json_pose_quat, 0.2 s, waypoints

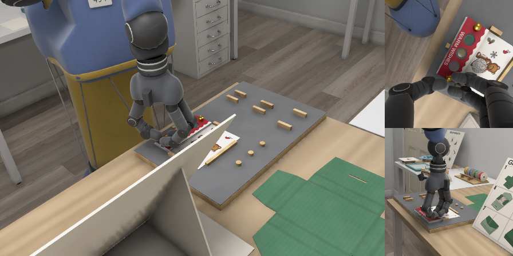R 637 -109 42, 0 1 -100, 75 66 1, 3, tips 0 -15 158, 15 14 161, -15 8 159. Base. Camera 1295 -374 579, -72 37 -59, 50 86 -7
{"arm": {"position": [0.637, -0.109, 0.042], "rotation": [0.002, -0.415, -0.910, -0.005], "gripper": 0.003, "thumb": [0.000, -0.015, 0.158], "index": [0.015, 0.014, 0.161], "middle": [-0.015, 0.008, 0.159]}, "base": [0.000, 0.000, 0.000]}

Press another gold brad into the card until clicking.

{"arm": {"gripper": 0.000, "thumb": [0.000, -0.012, 0.157], "index": [0.015, 0.009, 0.158], "middle": [-0.015, 0.009, 0.158]}}
